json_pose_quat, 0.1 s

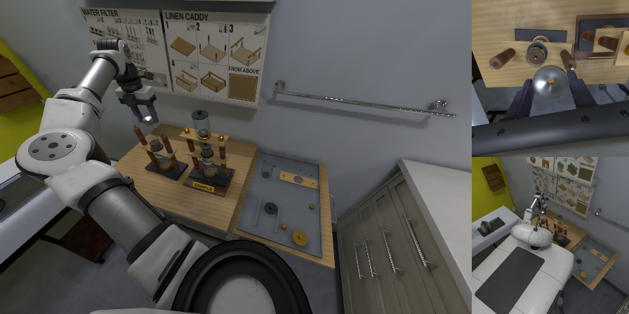R 751 385 321, 0 -2 -100, -5 -100 2, 51. Base. Head 4 47. Camera 249 6 669, 68 5 -73, 7 -100 0
{"arm": {"position": [0.751, 0.385, 0.321], "rotation": [0.008, 1.000, -0.024, 0.000], "gripper": 0.051}, "base": [0.000, 0.000, 0.000], "head": [0.071, 0.820]}

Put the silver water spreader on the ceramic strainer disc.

{"arm": {"position": [0.749, 0.412, 0.271], "rotation": [0.004, 1.000, 0.002, 0.000], "gripper": 0.047}, "head": [0.069, 0.819]}
